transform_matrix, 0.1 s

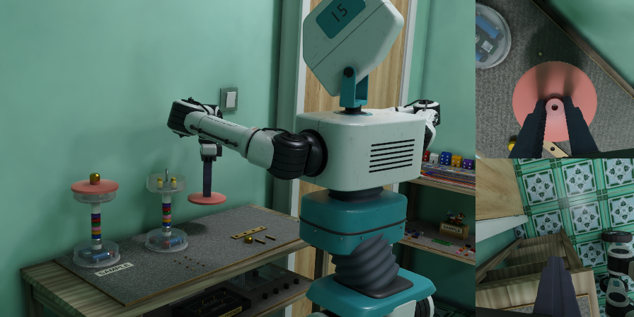R 420 -319 106, 0 0 -100, -98 18 0, 0. L 549 135 141, 1 0 -100, 87 -50 1, 26. Base. Camera -855 1059 621, 78 -58 -21, -59 -81 3
right matrix: -0.176 -0.984 0.000 0.420 -0.984 0.176 0.001 -0.319 -0.001 0.000 -1.000 0.106; gripper: 0.000
left matrix: 0.500 0.866 0.008 0.549 0.866 -0.500 -0.001 0.135 0.003 0.007 -1.000 0.141; gripper: 0.026
base: 0.000 0.000 0.000

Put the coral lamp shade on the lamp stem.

right matrix: -0.177 -0.984 0.000 0.420 -0.984 0.177 0.001 -0.319 -0.001 0.000 -1.000 0.107
left matrix: 0.500 0.866 0.004 0.547 0.866 -0.500 0.001 0.159 0.002 0.003 -1.000 0.195; gripper: 0.000
